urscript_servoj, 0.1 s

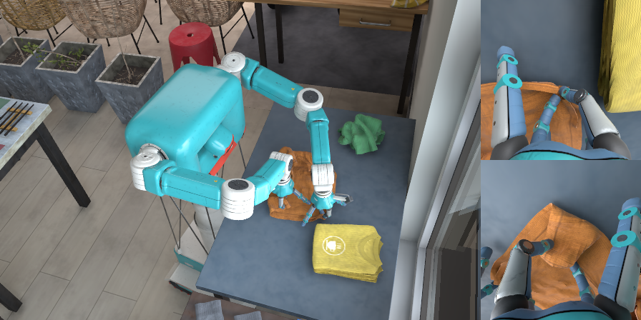R joints 95 21 -98 100 90 -64 -9, 364 1 25, 0 1 -100, -27 96 1, 35, tips 0 -23 123, 96 0 108, 0 25 123, -92 0 113. L joints 80 16 -77 64 -101 79 28, 516 11 15, 5 -2 -100, 81 -58 5, 0, tips 0 5 124, 85 0 118, 0 -8 124, -85 0 118. Torso joints 412. Base. Camera 839 -873 1369, -40 54 -74, 87 48 -12
servoj([1.6639, 0.3734, -1.7084, 1.7370, 1.5695, -1.1249, -0.1627]) # right
rq_move(185) # right
set_thumb([0.000, -0.023, 0.123]) # right
set_index([0.096, 0.000, 0.108]) # right
set_middle([0.000, 0.025, 0.123]) # right
set_ring([-0.092, 0.000, 0.113]) # right
servoj([1.3964, 0.2749, -1.3441, 1.1209, -1.7665, 1.3738, 0.4954]) # left
rq_move(255) # left
set_thumb([0.000, 0.005, 0.124]) # left
set_index([0.085, 0.000, 0.118]) # left
set_middle([0.000, -0.008, 0.124]) # left
set_ring([-0.085, 0.000, 0.118]) # left
set_torso([0.412])
set_base([0.000, 0.000, 0.0000])

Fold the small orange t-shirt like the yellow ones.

servoj([1.6624, 0.3764, -1.7086, 1.7362, 1.5700, -1.1248, -0.1670]) # right
rq_move(204) # right
set_thumb([0.000, -0.017, 0.123]) # right
set_middle([0.000, 0.019, 0.123]) # right
set_ring([-0.096, 0.000, 0.108]) # right
servoj([1.3922, 0.2727, -1.3466, 1.1162, -1.7684, 1.3696, 0.4938]) # left
set_thumb([0.000, -0.027, 0.095]) # left
set_index([0.086, 0.000, 0.117]) # left
set_middle([0.000, 0.034, 0.080]) # left
set_ring([-0.085, 0.000, 0.117]) # left
